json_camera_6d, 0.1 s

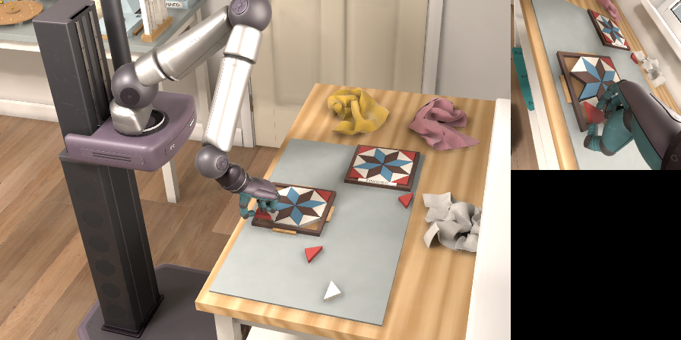R 14 111 1741, 7 82 57, 91 -29 31, 15, tips 17 25 107, 17 66 108, 6 44 68, -10 41 61, -21 40 55. Base. Camera 1123, -7 -82 -57
{"arm": {"position": [0.014, 0.111, 1.741], "rotation": [-0.415, -0.495, 0.763, 0.907, -0.287, 0.307], "gripper": 0.015, "thumb": [0.017, 0.025, 0.107], "index": [0.017, 0.066, 0.108], "middle": [0.006, 0.044, 0.068], "ring": [-0.010, 0.041, 0.061], "little": [-0.021, 0.040, 0.055]}, "base": [0.000, 0.000, 0.000]}

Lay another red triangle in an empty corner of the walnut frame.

{"arm": {"position": [0.013, 0.111, 1.745], "rotation": [-0.429, -0.493, 0.757, 0.901, -0.295, 0.319], "gripper": 0.013, "thumb": [0.017, 0.026, 0.105], "index": [0.017, 0.064, 0.107], "middle": [0.006, 0.044, 0.069], "ring": [-0.010, 0.041, 0.061], "little": [-0.021, 0.040, 0.055]}, "base": [0.000, 0.000, 0.000]}
